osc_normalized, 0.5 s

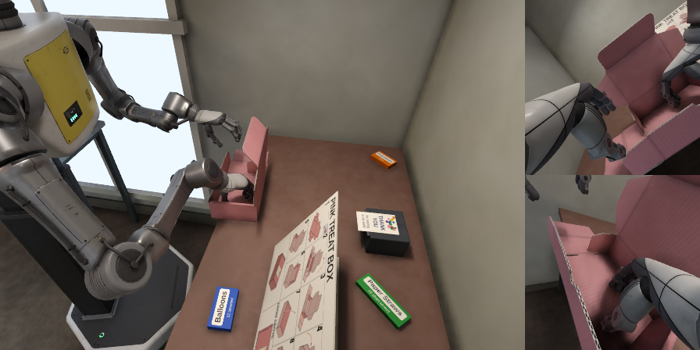R 513 1 800, -4 13 -99, 89 45 2, 58, tips 13 14 134, 25 89 136, 6 89 135, -11 89 131. L 493 198 909, 47 -14 -87, -84 25 -49, 69, tips 12 -8 134, 25 -93 135, 7 -94 135, -12 -94 131. Base. Camera 553 -761 1551, 5 76 -65, 100 -8 -1

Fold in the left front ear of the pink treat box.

[-0.001, 0.002, 0.001, 0.000, 0.000, 0.000, -0.43, -0.003, -0.006, -0.001, 0.000, 0.000, 0.000, 0.000, 0.000, 0.000, 0.000, 0.000, 0.000, 0.099, 0.002, -0.294, 0.000, -0.001, -0.015, -0.33, 0.000, 0.000, 0.000, 0.000, 0.000, 0.000, 0.000, 0.000, 0.000, 0.000, 0.000, 0.000, 0.000, 0.000, 0.000]
